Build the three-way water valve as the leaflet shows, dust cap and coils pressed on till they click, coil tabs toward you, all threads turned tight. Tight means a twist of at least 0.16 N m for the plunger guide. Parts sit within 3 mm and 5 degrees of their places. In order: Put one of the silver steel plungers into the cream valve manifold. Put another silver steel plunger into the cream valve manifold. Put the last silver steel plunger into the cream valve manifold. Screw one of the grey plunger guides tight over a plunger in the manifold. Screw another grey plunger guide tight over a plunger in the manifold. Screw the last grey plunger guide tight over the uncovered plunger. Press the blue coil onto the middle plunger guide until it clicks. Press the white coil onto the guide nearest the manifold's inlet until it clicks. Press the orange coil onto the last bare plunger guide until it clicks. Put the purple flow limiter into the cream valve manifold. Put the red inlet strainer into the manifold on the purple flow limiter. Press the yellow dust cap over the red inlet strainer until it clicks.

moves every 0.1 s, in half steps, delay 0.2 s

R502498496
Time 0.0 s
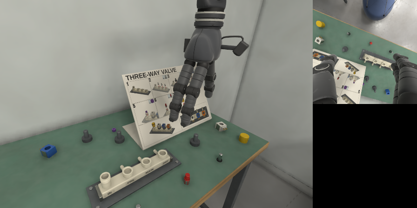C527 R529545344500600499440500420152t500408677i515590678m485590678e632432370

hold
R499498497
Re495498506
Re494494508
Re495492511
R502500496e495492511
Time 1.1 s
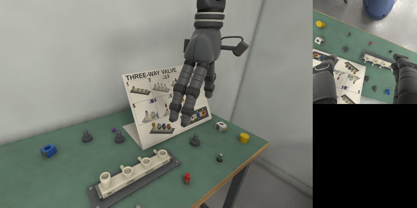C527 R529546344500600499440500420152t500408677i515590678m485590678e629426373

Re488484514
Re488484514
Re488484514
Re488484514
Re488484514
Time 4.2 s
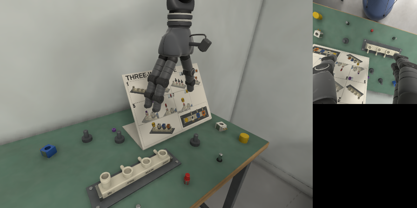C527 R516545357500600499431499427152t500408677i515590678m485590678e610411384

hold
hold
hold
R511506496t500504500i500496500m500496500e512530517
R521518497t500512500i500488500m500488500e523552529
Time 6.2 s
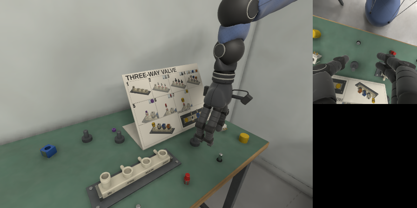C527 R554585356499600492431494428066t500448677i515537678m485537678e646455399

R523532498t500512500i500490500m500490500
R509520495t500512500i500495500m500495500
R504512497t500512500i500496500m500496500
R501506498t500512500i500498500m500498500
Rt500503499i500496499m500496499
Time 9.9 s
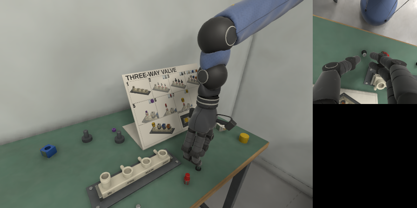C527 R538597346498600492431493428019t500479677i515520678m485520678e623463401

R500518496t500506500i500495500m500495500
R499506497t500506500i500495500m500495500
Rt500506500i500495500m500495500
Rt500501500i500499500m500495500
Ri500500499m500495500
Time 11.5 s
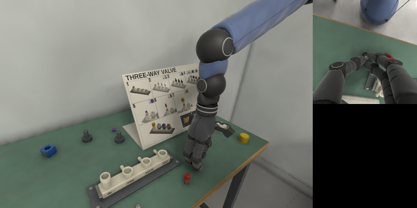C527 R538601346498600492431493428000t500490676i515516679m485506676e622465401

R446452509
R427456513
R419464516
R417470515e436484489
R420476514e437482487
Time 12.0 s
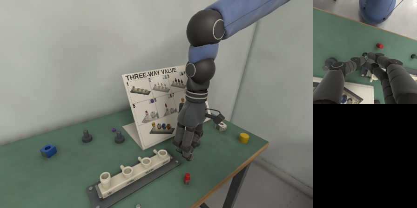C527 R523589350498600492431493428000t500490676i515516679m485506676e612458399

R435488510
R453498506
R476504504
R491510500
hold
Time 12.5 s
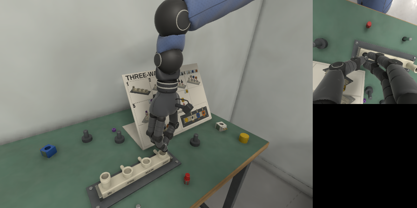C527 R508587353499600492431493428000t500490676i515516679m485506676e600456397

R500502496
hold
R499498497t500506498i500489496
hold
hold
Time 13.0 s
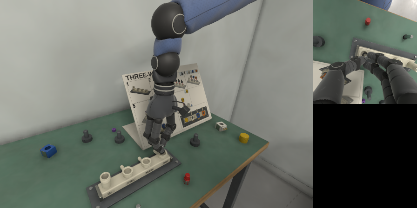C527 R507588353498600492431493428000t500490676i515515679m485506676e599457397

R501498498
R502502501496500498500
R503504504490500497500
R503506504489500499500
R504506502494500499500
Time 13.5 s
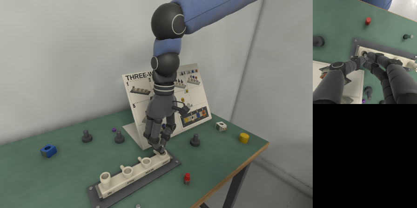C527 R508589354499599488431491428000t500490677i515515679m485506676e600458397

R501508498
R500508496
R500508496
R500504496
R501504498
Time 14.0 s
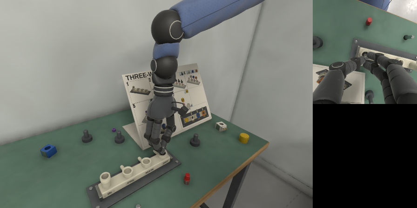C527 R508592354500599486431489428000t500490677i515515679m485506676e601461398

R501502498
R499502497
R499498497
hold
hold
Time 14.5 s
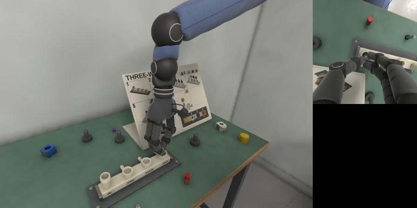C527 R508593355500599486431489428000t500490677i515515679m485506676e601461398

hold
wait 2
R500498496t500503499i500495498
Rt500501500i500499500
Rt500498500i500501500m500502500
R499498497t500497500i500502500m500503500
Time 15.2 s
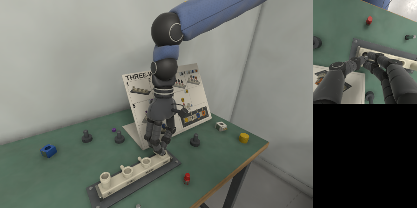C527 R508593354500599486431489428000t500490677i515516679m485506676e601461398

Rt500496499i500504499m500505500
R499494497t500490500i500508499m500510501
R500478496t500488500i500509499m500513501
R498462490t500491500i500504500m500511501
R489456468t500496500i500500501m500507501
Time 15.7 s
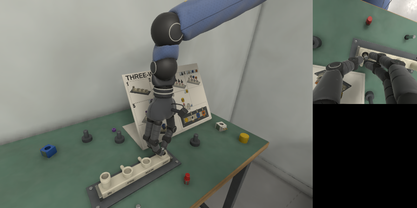C527 R508591354500599486431489428017t500480677i515523678m485515677e601460398

R478460440503500499500i500498500m500504501
R467476417504500500500e439488483
R460496404504500500500e427498482
R459510397504500500500e416510476
R462516401e416514472
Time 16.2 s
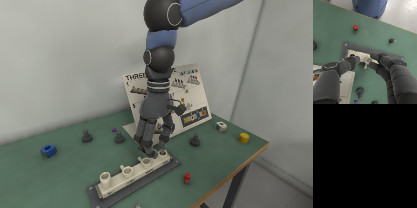C527 R501584338499599488431491428025t500476677i515523678m485523678e589456394

R465520404504500502500
R468522411
R475522428502500501500
R482522451502500501500
R490520471
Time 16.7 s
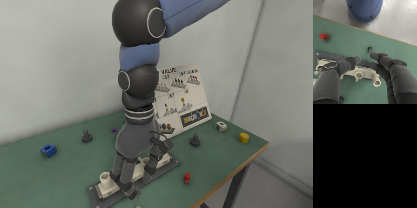C527 R492590314499600491431493428025t500476677i515523678m485523678e567461386

R495514487
R500508496
hold
hold
R500498496
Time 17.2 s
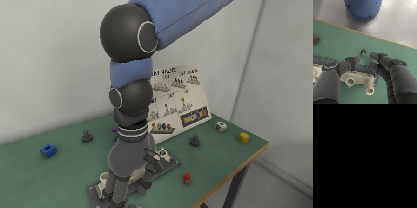C527 R490594311499600492431493428025t500476677i515523678m485523678e563464384

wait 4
R501498498
hold
hold
R502498496
hold
hold
R503512499t500505500i500495500m500495500e498506499
R504526502
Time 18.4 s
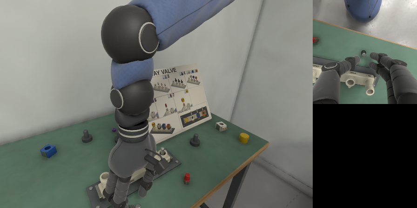C527 R490594311499600492431493428025t500476677i515523678m485523678e563464385

R502530501t500505500i500495500m500495500
R501526498t500505500i500495500m500495500
R501516498t500505500i500495500m500495500
R501508498t500505500i500495500m500495500
Rt500505500i500495500m500495500
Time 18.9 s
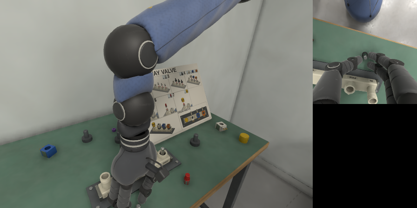C527 R491601311499600492431493428008t500484677i515515678m485515678e562469385

Rt500505500i500495500m500495500
Rt500499500i500500499m500495500
Rt500502499i500498499m500499500
Rt500505498i500495498m500499499
Rt500508497i500493498m500497498
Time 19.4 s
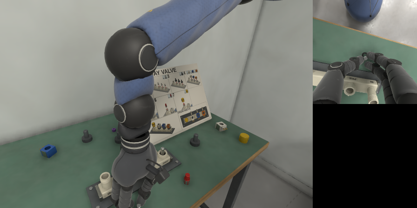C527 R491602311499600492431493428003t500486677i515514678m485509678e562469385

Rt500508497i500492498m500496498
Ri500492497
Ri500491497
hold
R499496497
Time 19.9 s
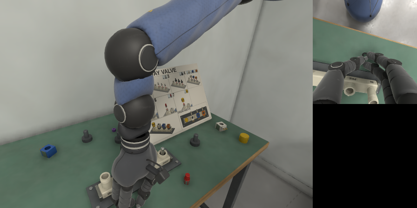C527 R491602311499600492431493428000t500489676i515514679m485506676e562469385

R500482500
R501464507
R504454529
R507454555e543464517
R508456575e557464524
R508464584e558472522
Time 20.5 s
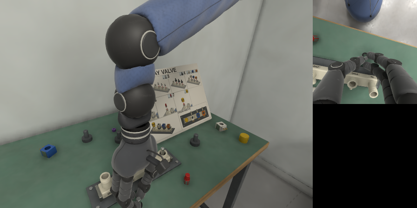C527 R492593318499600492431493428000t500489676i515514679m485505676e569462387

R508470587
R508478582
R505486567
R504500546
R503508526
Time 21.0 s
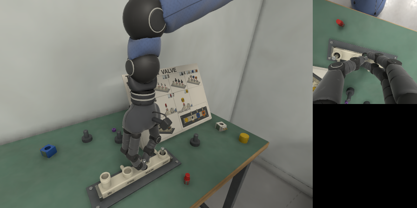C527 R494586339498600491431493428000t500489676i515514679m485505676e583457392

R503510508
R500506500
R499502497
hold
hold
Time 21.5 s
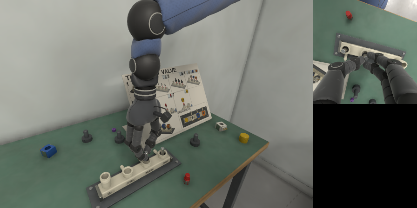C527 R494589345499600492431493428000t500489676i515514679m485505676e584459393

hold
R501500498498500499500
R501504498496500500500
R500508500493500501500
R500508500
R501508498
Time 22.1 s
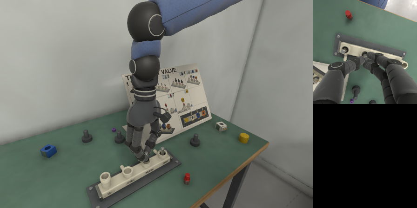C527 R494590345499599488431491428000t500489676i515514679m485505676e586460394

R500508496i500490496
R500508496500500500500e496502498
R502506496e496500498
R501502498e500508500
R501498498e502506501
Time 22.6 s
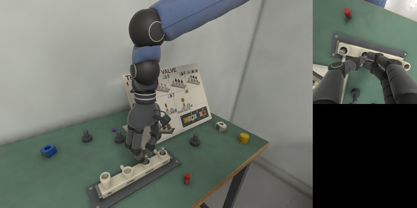C527 R494593345499599488431490428000t500489676i515514679m485505676e585461394

hold
hold
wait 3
Rt500504499i500493498
Rt500501500i500498500
Rt500499500i500501500m500501500
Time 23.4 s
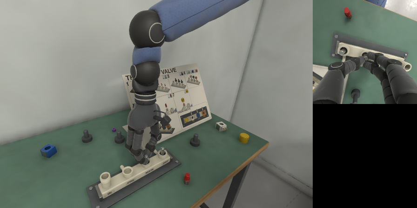C527 R494593345499599488431490428000t500489676i515514679m485505676e585461394

Rt500498500i500502500m500503500
Rt500496500i500503499m500504500
R499494497t500495500i500504499m500506500
R499476497t500489500i500509499m500513501
R498456499i500506500m500513502
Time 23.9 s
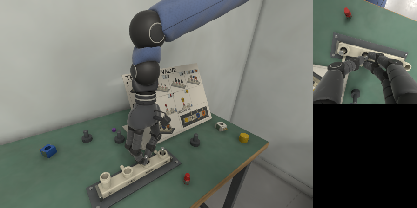C527 R494593345499599488431490428006t500485676i515518679m485509676e585461394

R487436503502502501500i500503500
R470426512502504501500m500505501e495458491
R443436525504506502500
R418452535504508504500
R405472543504510504500
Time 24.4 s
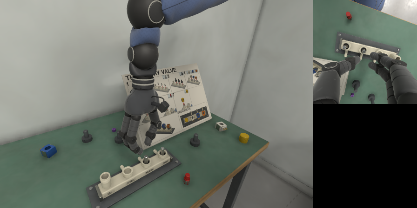C527 R488577348497599489429490430025t500476676i515523678m485522678e585452392

R405488549504510504500e445502480
R409496553505512507500e448502479
R414496558507512508500
R416496566506512510500
R418494571506512510500
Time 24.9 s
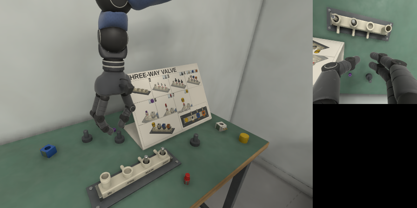C527 R462574363492599493423489437025t500476676i515523678m485522678e570452386

R424496576508512511500e460514482
R427498580508512511500e456516481
R434496584506512510500e461522483
R443498588506512510500e463526484
R459498596507512508500e475522488
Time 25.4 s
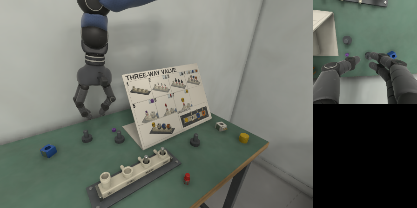C527 R443573383485599498418486444025t500476676i515523678m485522678e559455381

R478498603507512508500e485524495
R505496603505510509500e509520509
R530496602505508507500
R555496596504506504500
R567496585503502504500
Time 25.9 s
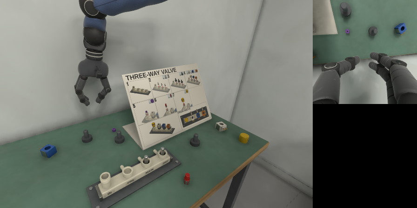C527 R438573414478598504413482453025t500476676i515523678m485522678e559459382

R579496579e558504531
R582496569e562500528
R588494566e560504527
R589498564e559506525
R589500564e558506522
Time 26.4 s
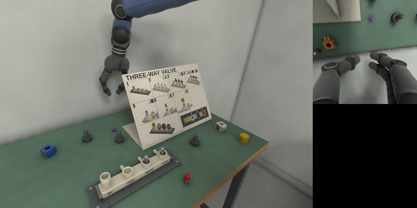C527 R456573433476597505413481454025t500476676i515523678m485522678e578458390

R589506564e553510519
R585514562e549518518
R582526560e544522515
R571546551e530536512
R557562539e520544510
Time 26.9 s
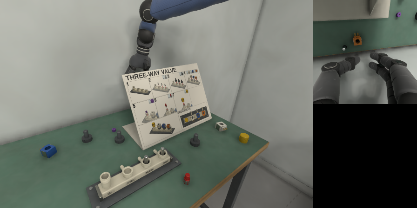C527 R483577453476597505413481454025t500476676i515523678m485523678e595459396

R532562520e500542504
R514550507
R504534500
R501520498
R502508496
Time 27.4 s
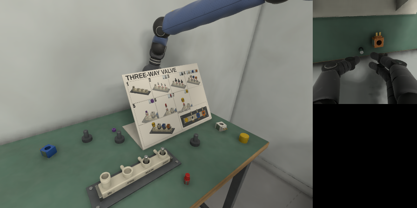C527 R491591459477597505413482454025t500476676i515523678m485522678e598468398

R502502496
hold
hold
hold
hold
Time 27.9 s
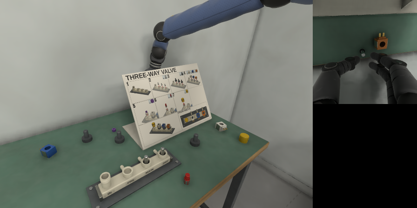C527 R491594460477597505413482454025t500476676i515523678m485522678e598469398

hold
R500494496
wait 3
R499510502t500505500i500494500m500496500
R499524506
R500530504t500505500i500494500m500496500
